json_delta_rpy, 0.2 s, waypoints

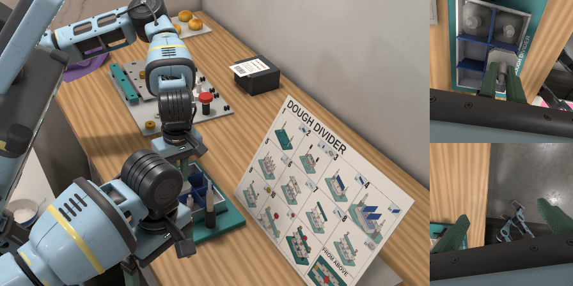R 468 -363 1058, 0 0 -100, -64 -77 0, 110. L 463 34 921, 0 0 -100, -87 -49 0, 15. Base. Camera 577 -953 1789, -2 79 -61, 100 2 -1

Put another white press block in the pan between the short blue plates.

{"right": {"position": {"x": -0.1, "y": 0.0, "z": 0.2}}, "left": {"position": {"x": 0.0, "y": 0.0, "z": -4.0}, "grip": 0.00}}
